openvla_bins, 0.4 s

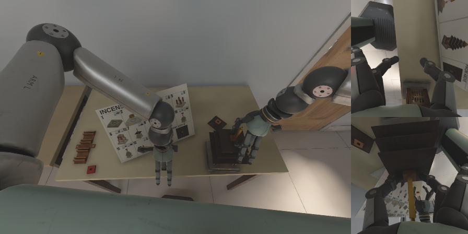R 244 81 581, -37 55 75, -1 80 -60, 39, tips 0 -29 145, 23 103 129, 0 28 147, -23 103 129. L -44 184 637, 0 57 82, 2 -82 57, 46, tips 0 33 145, 23 -100 132, 0 -31 147, -23 -103 129. Base. Camera 742, 0 -57 -82

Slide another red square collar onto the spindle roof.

160 116 115 128 134 124 79 128 128 128 128 128 128 128 128 128 128 128 128 65 135 132 129 123 122 102 128 129 128 128 128 128 128 127 128 128 128 128 128 128 128
